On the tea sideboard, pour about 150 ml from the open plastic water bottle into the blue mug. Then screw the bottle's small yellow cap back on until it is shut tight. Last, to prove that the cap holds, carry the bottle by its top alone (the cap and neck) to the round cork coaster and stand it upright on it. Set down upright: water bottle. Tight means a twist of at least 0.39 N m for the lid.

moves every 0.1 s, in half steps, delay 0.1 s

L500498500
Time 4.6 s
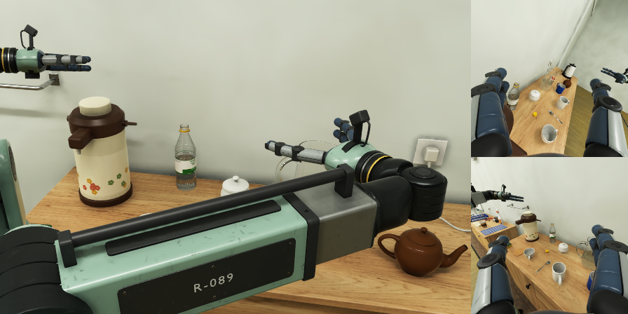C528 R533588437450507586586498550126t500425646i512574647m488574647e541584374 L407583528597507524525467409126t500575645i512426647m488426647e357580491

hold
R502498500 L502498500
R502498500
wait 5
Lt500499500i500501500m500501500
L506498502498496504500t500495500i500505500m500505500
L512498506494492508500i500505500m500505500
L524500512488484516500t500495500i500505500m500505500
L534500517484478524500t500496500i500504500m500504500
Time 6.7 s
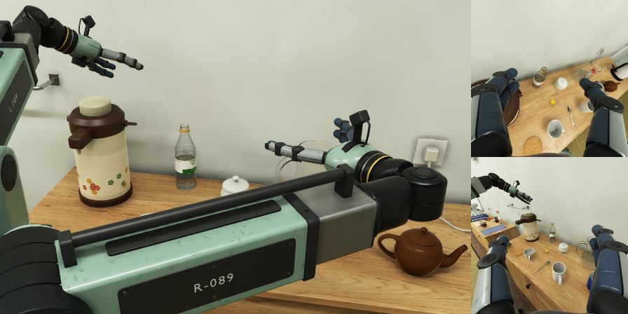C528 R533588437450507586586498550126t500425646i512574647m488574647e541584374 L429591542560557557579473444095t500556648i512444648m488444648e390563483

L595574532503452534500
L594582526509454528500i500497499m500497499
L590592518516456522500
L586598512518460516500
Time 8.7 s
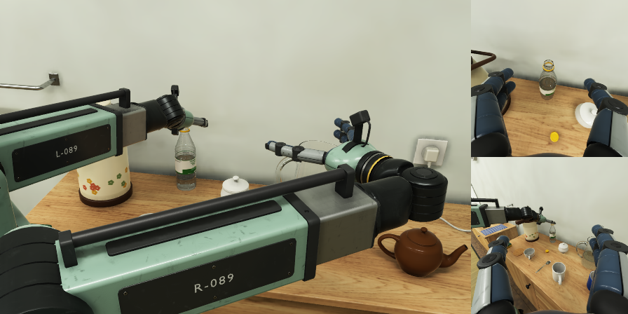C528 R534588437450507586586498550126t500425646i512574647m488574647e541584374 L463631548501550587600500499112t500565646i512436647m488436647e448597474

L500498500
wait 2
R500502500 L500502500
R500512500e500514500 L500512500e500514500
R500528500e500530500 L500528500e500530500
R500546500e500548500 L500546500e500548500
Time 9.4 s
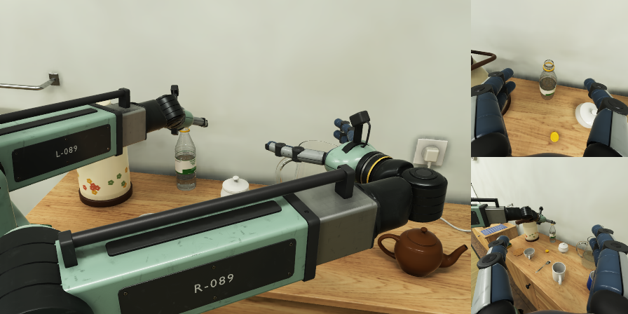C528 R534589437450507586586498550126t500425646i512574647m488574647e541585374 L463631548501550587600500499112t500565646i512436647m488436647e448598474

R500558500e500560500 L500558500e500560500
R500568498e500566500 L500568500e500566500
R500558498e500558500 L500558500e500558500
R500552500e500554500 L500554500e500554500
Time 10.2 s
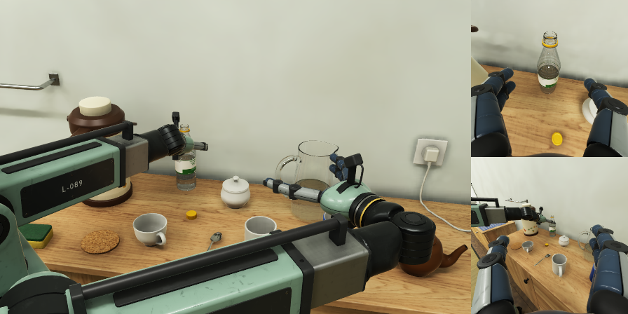C528 R534608437450507586586498550126t500425646i512574647m488574647e541603374 L463650548501550587600500499112t500565646i512436647m488436647e448616474

R500548500e500550500 L500550500e500550500
R500538500e500542500 L500540500e500542500
R500526500e500530500 L500526500e500530500
hold
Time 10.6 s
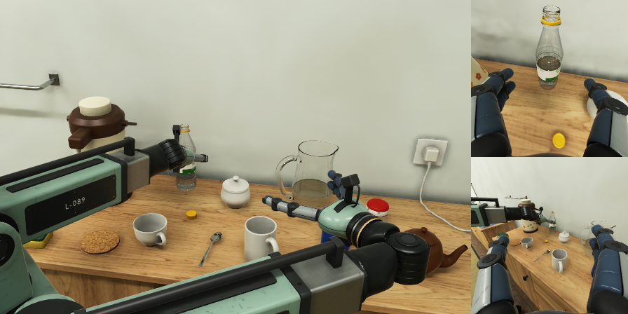C528 R534616437450507586586498550126t500425646i512574647m488574647e541612374 L463659548501550587600500499112t500565646i512436647m488436647e448625474

hold
hold
hold
L500500502t500499500i500501500m500501500
L500504510t500487500i500512500m500512500
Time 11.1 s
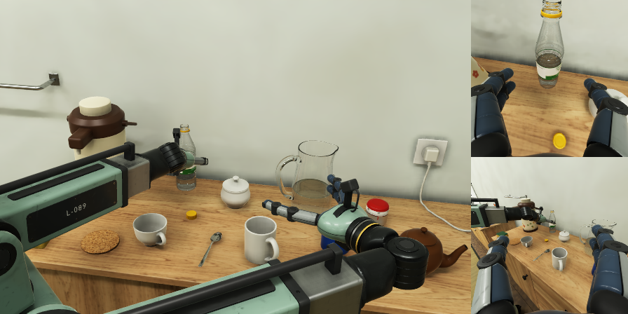C528 R534618437450507586586498550126t500425646i512574647m488574647e541614374 L463660548501550587600500499112t500565646i512436647m488436647e448627474

L498510520
L497522538i500511500m500511500
L497532554t500495500i500504500m500504500
L497540568500498500500t500497500i500505500m500505500
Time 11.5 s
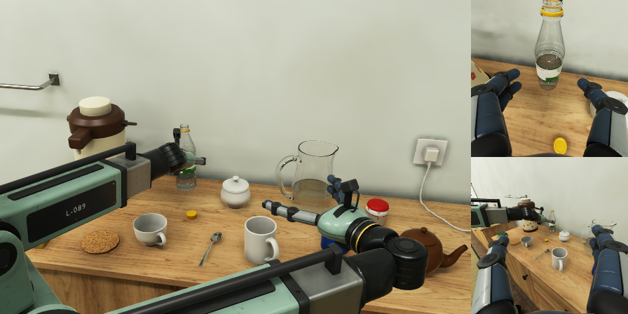C528 R534618437450507586586498550126t500425646i512574647m488574647e541614374 L462662550501550587600500499089t500553646i512447647m488447647e448628477

L499542574t500496500i500504500m500504500
L497540570t500498501i500507500m500507500
L499534560t500499500i500502500m500502500
L499524544t500495500i500505500m500505500
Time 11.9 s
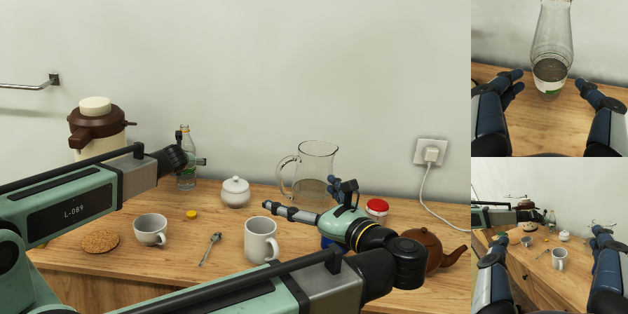C528 R534618437450507586586498550126t500425646i512574647m488574647e541614374 L462669562500550587600500500080t500550646i512453647m488453647e450634488

L499516530t500481498i500514499m500514499
Lt500500499i500499500m500499500
L500504506t500505500i500495500m500495500
Lt500510500
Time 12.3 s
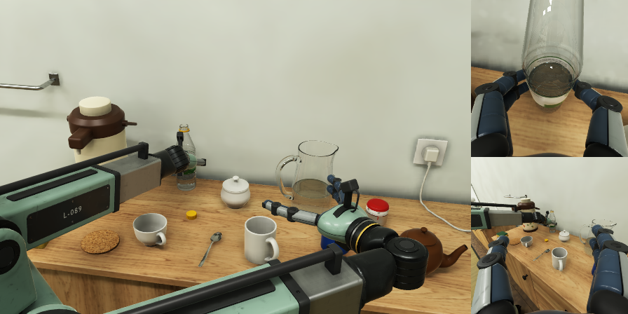C528 R534618437450507586586498550126t500425646i512574647m488574647e541614374 L462673569500550587600500500061t500540645i512461646m488461646e450637494

L500498500t500504500
Lt500501500
hold
hold
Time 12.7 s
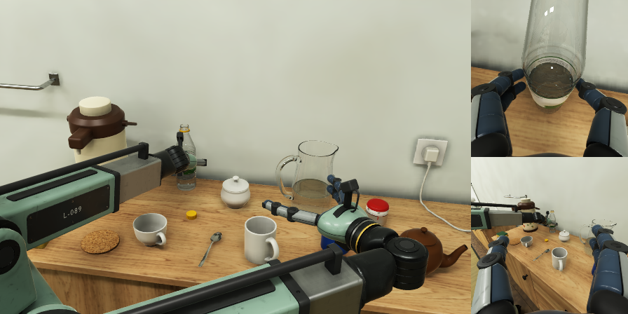C528 R534618437450507586586498550126t500425646i512574647m488574647e541614374 L462673569500550587600500500078t500549645i512454647m488454647e450638494

Lt500494497i500505497m500505497
hold
Lt500495497i500507494m500507494
Lt500495493i500505493m500505493
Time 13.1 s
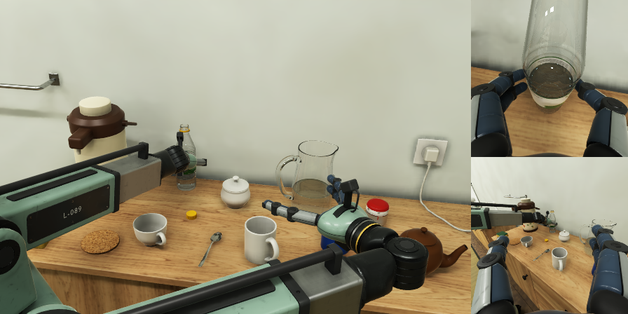C528 R534618437450507586586498550126t500425646i512574647m488574647e541614374 L462673569500550587600500500069t500544644i512458645m488458645e450637494

Lt500495492i500504493m500504493
Lt500496495i500504493m500504493
Lt500502503i500499501m500504493
Lt500496504i500503501m500503501
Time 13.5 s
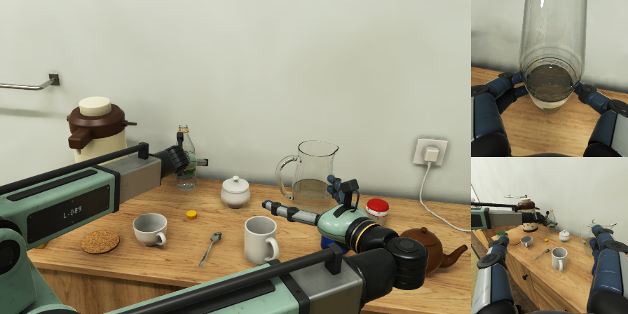C528 R534618437450507586586499550126t500425646i512574647m488574647e541614374 L462673569500550587600500500059t500540636i512463637m488463636e450638494

Lt500483499i500511499m500509501
Lt500472492i500519495m500515500
Lt500471490i500520494m500518497
Lt500473489i500521492m500519494
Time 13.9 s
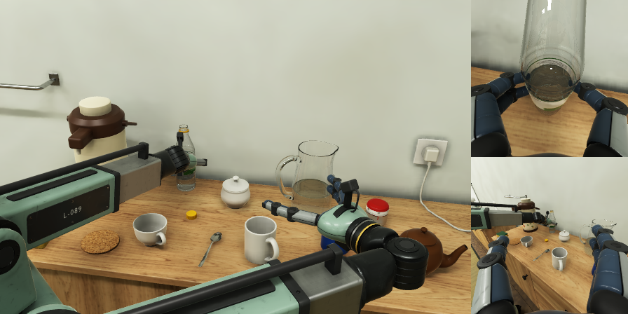C528 R534618437450507586586498550126t500425646i512574647m488574647e541614374 L462673569500550587600500500055t500537640i512465638m488465636e450637494

Lt500474488
Lt500474487
Li500519493
hold
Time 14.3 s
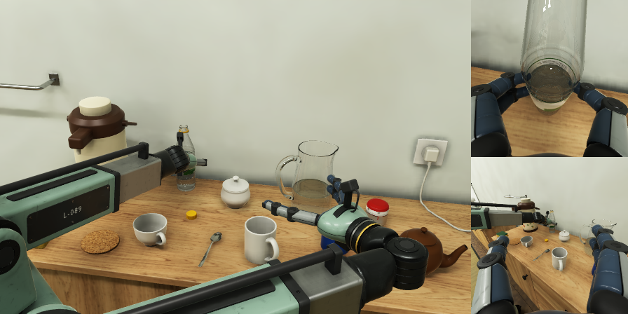C528 R534618437450507586586499550126t500425646i512574647m488574647e541614374 L462673569500550587600500500052t500536639i512466637m488467635e450638494

L500494500
L500486500
L502476496
L506462490500502502500
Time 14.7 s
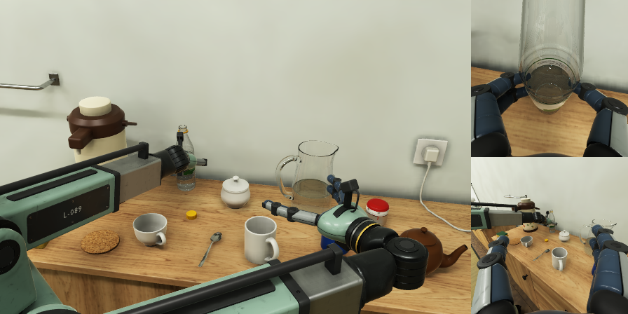C528 R534618437450507586586499550126t500425646i512574647m488574647e541614374 L462673569500550587600500500052t500535638i512466636m488466635e450637495

L514450478502504506500
L523436464504506512500
L535432449506508518500
L547428433506510524500
